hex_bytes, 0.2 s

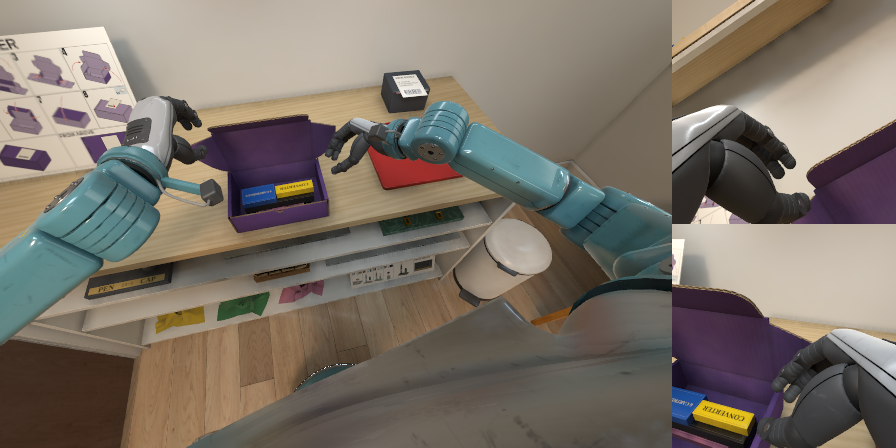R -3 391 404, -65 76 -9, -18 -4 98, 28, tips 15 25 124, 22 68 125, 4 69 125. L -228 284 349, 4 74 67, 26 64 -72, 27, tips 15 -26 124, 21 -68 125, 4 -68 125. Base. Camera 529, 0 84 53, 100 0 0

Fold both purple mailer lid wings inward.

7C894D6867858B9838AEB7FE7EE7FF7F480680080D7F98006F97FF7C86D593278CB54800800800800800800800800800800800800
